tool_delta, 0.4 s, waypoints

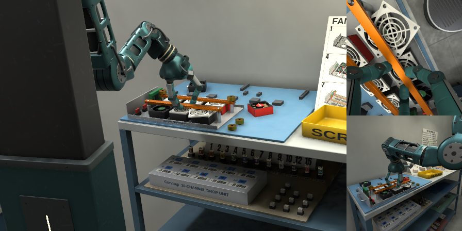R -27 502 1449, 6 99 9, -100 6 4, 33, tips 0 -32 151, 8 5 151, -28 16 151. Base. Camera 1444, -4 35 94, 99 11 0

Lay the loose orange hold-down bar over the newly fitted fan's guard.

R501499501500500500485t500506501i482489488m505497500 B500500500
